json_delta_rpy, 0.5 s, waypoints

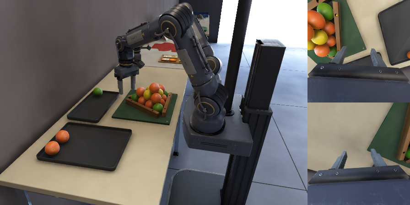R 523 -281 111, 0 0 -100, -49 87 0, 68. L 454 98 158, 2 1 -100, 48 88 2, 68. Base. Camera 116 1043 628, 19 -86 -48, -98 -22 1

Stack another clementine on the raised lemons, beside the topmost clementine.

{"left": {"position": {"x": 129.0, "y": 150.9, "z": -41.3}, "rotation": {"roll": 1.9, "pitch": -2.9, "yaw": -11.4}}, "base": {"forward": -0.1, "left": -0.1, "turn_left": 0.0}}
